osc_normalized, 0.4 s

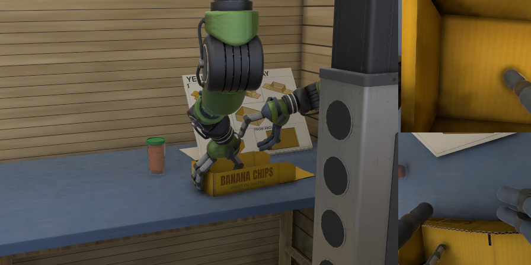R 550 -75 869, 37 52 -77, 6 -84 -54, 66, tips 0 -42 141, 12 41 143, -12 41 142. L 435 93 800, 34 5 -94, 7 -100 -3, 84, tips 0 51 144, 12 -51 147, -12 -51 146. Base. Camera -760 615 1263, 90 -36 -24, -37 -93 -1

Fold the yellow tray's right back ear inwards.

[0.004, -0.001, -0.002, 0.003, -0.004, 0.000, -0.04, 0.000, 0.000, 0.000, 0.000, 0.000, 0.000, 0.000, 0.000, 0.000, 0.002, 0.001, -0.002, 0.000, 0.000, 0.000, -0.39, 0.000, 0.014, 0.006, 0.000, 0.000, 0.000, 0.000, 0.000, 0.000, 0.000, 0.000, 0.000]
